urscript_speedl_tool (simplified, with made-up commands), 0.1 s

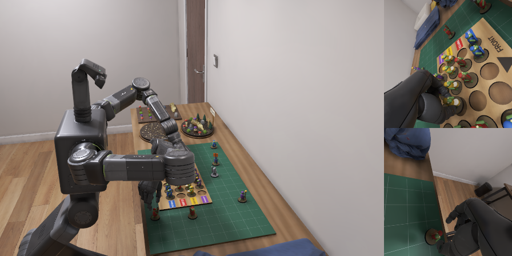R -161 795 1040, 0 100 0, -44 0 -90, 23, tips 15 20 125, 15 74 126, 6 43 74, -10 40 66, -21 39 60. L -47 818 1325, 19 98 9, -45 1 89, 3, tips 15 -35 125, 15 -63 126, 6 -43 69, -10 -41 62, -21 -39 56. Base. Camera 875, 0 41 91, 100 1 0

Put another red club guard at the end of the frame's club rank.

right: speedl(in_tool([-0.004, 0.004, 0.079, -0.01, 0.00, 0.26]), a=5)
right: rq_move(216)
right: set_thumb([0.000, 0.030, 0.000])
right: set_index([0.001, -0.033, 0.000])
right: set_middle([0.000, 0.000, 0.000])
right: set_ring([0.000, 0.000, 0.000])
right: set_little([0.000, 0.000, 0.000])
left: speedl(in_tool([0.009, 0.011, 0.035, -0.09, -0.02, -0.03]), a=5)
left: rq_move(255)
left: set_thumb([0.000, 0.000, 0.000])
left: set_index([0.000, 0.000, 0.000])
left: set_middle([0.000, 0.000, 0.000])
left: set_ring([0.000, 0.000, 0.000])
left: set_little([0.000, 0.000, 0.000])
set_base([0.000, 0.000, 0.00])
